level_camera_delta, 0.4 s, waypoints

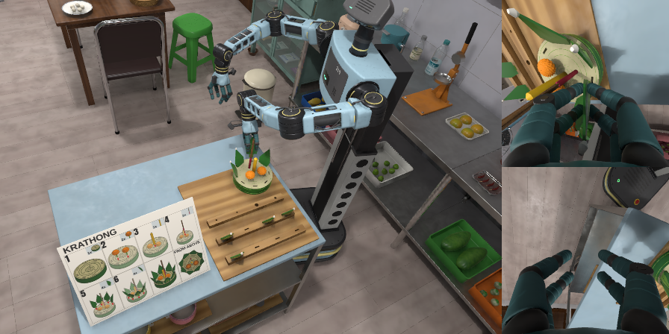R -25 1124 1397, -1 98 -17, 73 -11 -68, 36, tips 19 -26 131, 19 26 131, -19 26 131, -19 -26 131. L 130 1155 1118, 18 91 -36, -14 39 91, 0, tips 19 8 130, 19 -8 131, -19 -8 131, -19 8 131. Base. Camera 2076, 8 75 66, 99 -11 0

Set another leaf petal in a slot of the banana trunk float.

R500500501500500500501t500500499i500501500m500500500r500501500 L503515499501502500500t499486493i500523486m500525485r500477486 B500500500
